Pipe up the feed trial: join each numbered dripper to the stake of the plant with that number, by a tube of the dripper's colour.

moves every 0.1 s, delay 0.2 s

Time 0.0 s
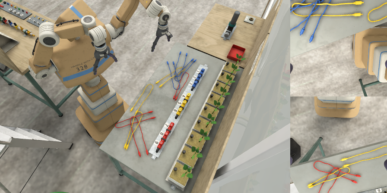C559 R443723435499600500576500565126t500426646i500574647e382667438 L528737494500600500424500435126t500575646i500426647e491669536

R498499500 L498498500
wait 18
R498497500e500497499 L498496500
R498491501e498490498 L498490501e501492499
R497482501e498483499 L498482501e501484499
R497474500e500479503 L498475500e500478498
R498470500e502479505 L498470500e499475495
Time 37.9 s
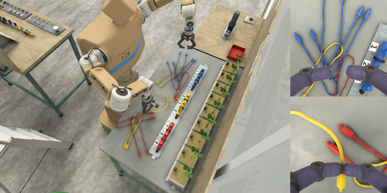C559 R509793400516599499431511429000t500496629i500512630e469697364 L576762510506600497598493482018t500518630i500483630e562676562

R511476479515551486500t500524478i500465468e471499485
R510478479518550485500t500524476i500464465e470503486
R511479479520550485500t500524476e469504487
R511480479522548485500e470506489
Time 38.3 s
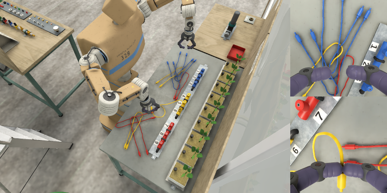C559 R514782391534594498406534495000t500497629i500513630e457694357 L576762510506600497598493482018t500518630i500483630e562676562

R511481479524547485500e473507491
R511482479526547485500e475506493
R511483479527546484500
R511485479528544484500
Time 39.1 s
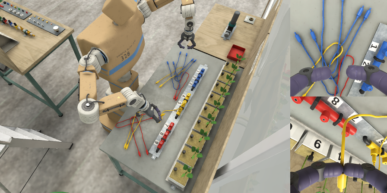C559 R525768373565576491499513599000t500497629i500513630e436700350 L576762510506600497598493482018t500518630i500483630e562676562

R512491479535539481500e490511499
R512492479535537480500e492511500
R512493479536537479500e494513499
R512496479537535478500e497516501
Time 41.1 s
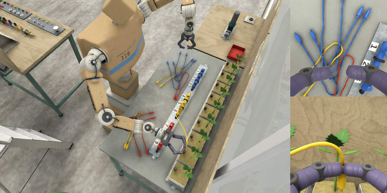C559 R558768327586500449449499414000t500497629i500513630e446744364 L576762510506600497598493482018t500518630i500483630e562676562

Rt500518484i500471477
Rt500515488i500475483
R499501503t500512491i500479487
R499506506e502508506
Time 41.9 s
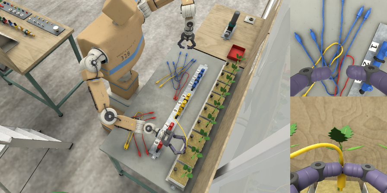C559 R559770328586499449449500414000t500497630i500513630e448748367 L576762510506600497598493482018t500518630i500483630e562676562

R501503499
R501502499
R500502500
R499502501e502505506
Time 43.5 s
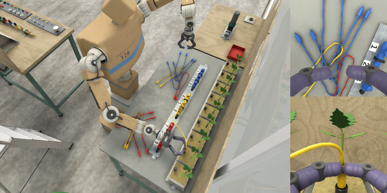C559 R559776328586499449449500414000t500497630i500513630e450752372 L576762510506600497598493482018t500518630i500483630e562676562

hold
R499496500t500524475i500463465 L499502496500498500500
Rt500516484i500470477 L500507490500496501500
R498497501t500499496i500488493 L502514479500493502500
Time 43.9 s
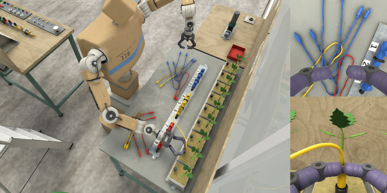C559 R559776328586500449449500414000t500497630i500513630e449752372 L576762510506600497598493482018t500518630i500483630e562676562

R497496502t500487500i500502500 L504520469500490502500
R492495505t500486500i500505500 L505525462500487502500
R484493508501499502500t500486501i500508501 L505527460501486502500
R470485507503496505500t500495500i500505501 L505527460500486502500
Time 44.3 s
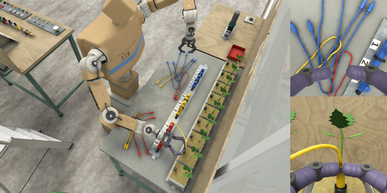C559 R559776328586499449449500414002t500492629i500511630e449752372 L577768502504600498599496491018t500518630i500483630e565678553

R458473505504493508500e446467464 L505524463500488502500
R451463504504489510500t500502500i500499500e438450462 L503517473500491501500
R448459505504485513500i500499500 L501510484500494500500
R447460511501481517500 L501504494
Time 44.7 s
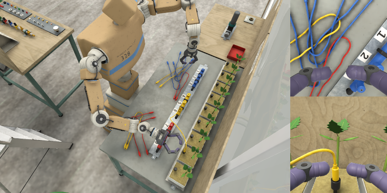C559 R549770330588506453453500412020t500481630i500518631e434746362 L580779486500600500600500510018t500518630i500483630e568686534

R448467519495479521500
R454478522483475524500
R464489521471471524500
R473496519462467522500
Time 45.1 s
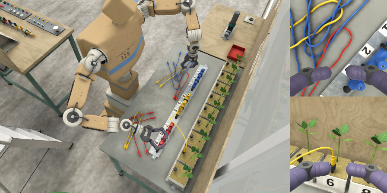C559 R528756335593526474476492403018t500482630i500517630e408720353 L580782481500600500599500515018t500518630i500483630e567689529

R479500518460466519500
R482502517459464516500 L499499501
R483503516460464514500
R484503516459462513500
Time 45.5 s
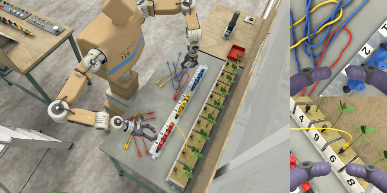C559 R516754343588547495524447419018t500482630i500517630e399709354 L580782481500600500599500515018t500518630i500483630e567689529

R486503516460462513500
R487503516461462512500
R487503517462460513500
R487503517463459513500
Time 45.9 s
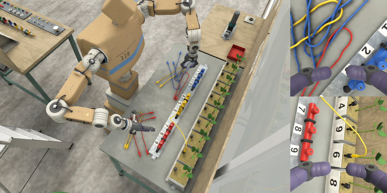C559 R509756349577563507563425481018t500482630i500517630e400707354 L580782481500600500599500515018t500518630i500483630e567689529

R487502516465458513500
R488503516467457514500e532497492
R488503516469455515500e536489492
R488503517471453515500e537481494 Le499500498
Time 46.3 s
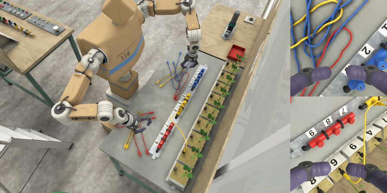C559 R503758356560579509563446555018t500482630i500517630e407708352 L580782481500600500599500515018t500518630i500483630e567689529

R489502517474453516500e536475495
R488503516477452517500e538469499
R488502516480451518500e539462503
R489503515483453517500e538462507
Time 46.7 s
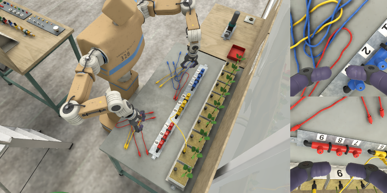C559 R498761362538593506517487598018t500482630i500517630e420701349 L580782481500600500599500515018t500518630i500483630e567688529

R490502514487458516500e536465510
R492502510491469513500e530472511
R494500507495479509500e521481509
R497499504498490504500e511490505
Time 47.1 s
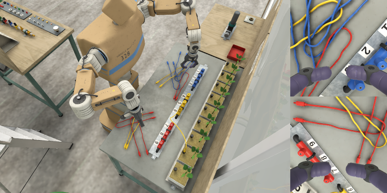C559 R493762367513599499454507588018t500482630i500517630e434686352 L580782481500600500599500515018t500518630i500483630e567688529

hold
hold
hold
hold
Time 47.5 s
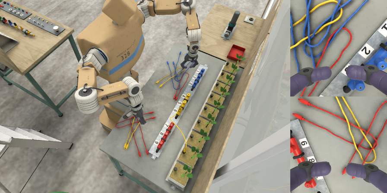C559 R491763368505600495437507577018t500482630i500517630e439681354 L580782481500600500599500515018t500518630i500483630e567688529

hold
R499499503 L501499503
hold
hold
hold
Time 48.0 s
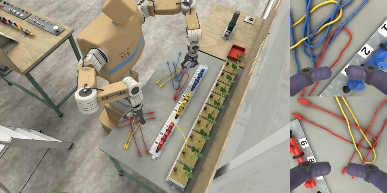C559 R491763369506600496437507577018t500482630i500517630e439681354 L581782482500600500599500515018t500518630i500483630e567688529

hold
B500494500
B500482500
B501467499
R497500496501500500500 B501455499
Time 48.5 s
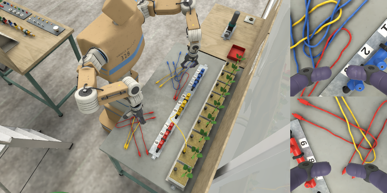C559 R491763368505600495437507577018t500482630i500517630e439681354 L580782481500600500599500515018t500518630i500483630e567688528

B501444499
B500439499
R499498503 B500436498
B501439498
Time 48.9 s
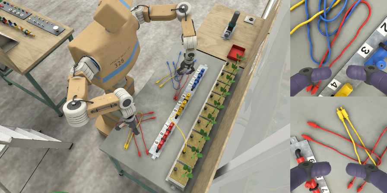C559 R481763350505600496437506578018t500482630i500517630e430681339 L570782463500600500599500514018t500518630i500483630e559688513

B501446498
B500458499
B500470499
B500486500
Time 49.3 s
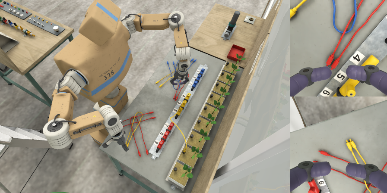C559 R468763329505600496438506578018t500482630i500517630e417681318 L558782442500600500599500514018t500518630i500483630e547688492

hold
hold
hold
hold
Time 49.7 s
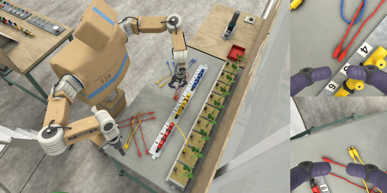C559 R466763326505600496438506578018t500482630i500517630e414681311 L556782438500600500599500514018t500518630i500483630e543688486

hold
hold
hold
hold
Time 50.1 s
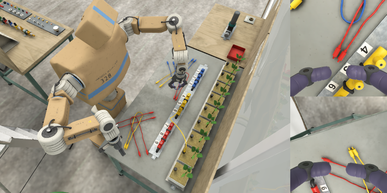C559 R465763325505600496438506578018t500482630i500517630e413681311 L556782438500600500599500514018t500518630i500483630e543688485

L499506501
L499516501
L499530501
L499541501500499500500
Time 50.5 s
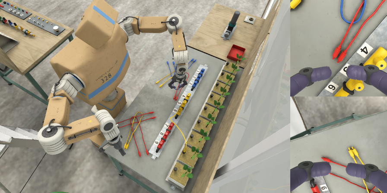C559 R465763326505600496438506578018t500482630i500517630e413681311 L556783438500600500599500514018t500518630i500483630e543689485

L499546500
L499544500
L499535501
L499524501
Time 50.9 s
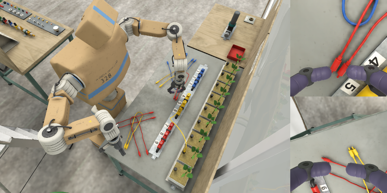C559 R466763326505600496438506578018t500482630i500517630e413681311 L556801437499600501599500515018t500518630i500483630e544699482

L499513501
L499508501
L499504501
hold
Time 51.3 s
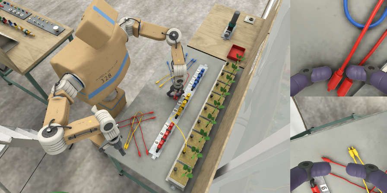C559 R465763326505600496438506578018t500482630i500517630e413681311 L556810437500600500599500515017t500517630i500483630e543707479

hold
Lt500496502i500505501
L497501500
Lt500501502i500505500
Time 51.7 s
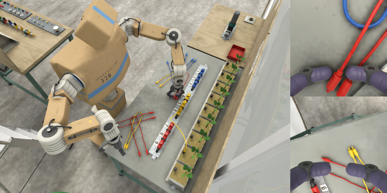C559 R465763326505600496438506578018t500482630i500517630e413681311 L556810437501600500599499515017t500517628i500483630e543708479

L498501500i500505500
Lt500496498i500508495
L499501501t500484491i500523483
Lt500475483i500532469
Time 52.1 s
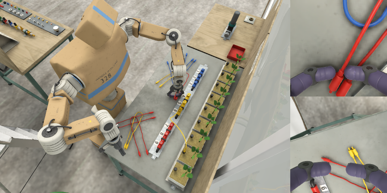C559 R465763326505600496438506578018t500482630i500517630e413681311 L556811437501600500599499515009t500515629i500489630e543708479

Lt500476481i500532468
Lt500477483i500532470
hold
Lt500477483i500533470
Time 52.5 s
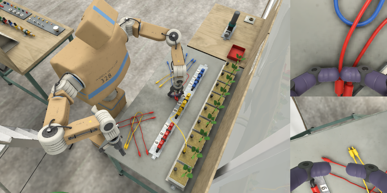C559 R465763326505600496438506578018t500482630i500517630e413681311 L556811437500600500599500515000t500509626i500494627e543708479

Lt500478483
Lt500479485i500532472
Lt500481487i500530475
L499499502t500483488i500528478
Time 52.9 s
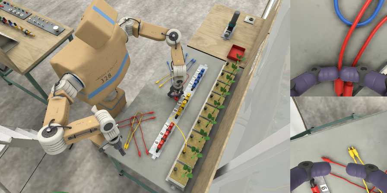C559 R465763326505600496438506578018t500482630i500517630e413681311 L556811437500600500599500515000t500508627i500493628e543708479

L499497502t500485490i500525481
L499491502499499500500t500486491i500523484
L500481503497497501500t500488493i500520487
L502465506492490503500t500490494i500517489e506478529
